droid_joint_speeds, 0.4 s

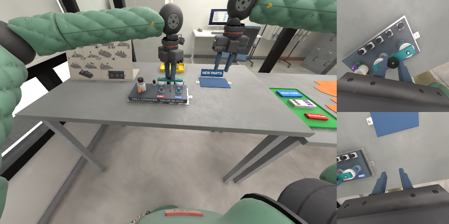R joints 133 65 -112 124 -67 95 -109, 583 -330 1023, 0 0 -100, -25 -97 0, 34. L joints 105 19 -87 106 -75 94 -151, 640 -113 978, 0 0 -100, -86 -51 0, 28. Torso joints 464. Camera 142 -18 1227, 71 -12 -69, -17 -99 0

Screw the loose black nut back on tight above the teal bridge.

[0.00, 0.00, 0.00, 0.00, 0.00, 0.00, 0.00, 0.69, 0.00, 0.00, 0.00, 0.00, 0.01, 0.01, -0.03, 0.61, 0.000]
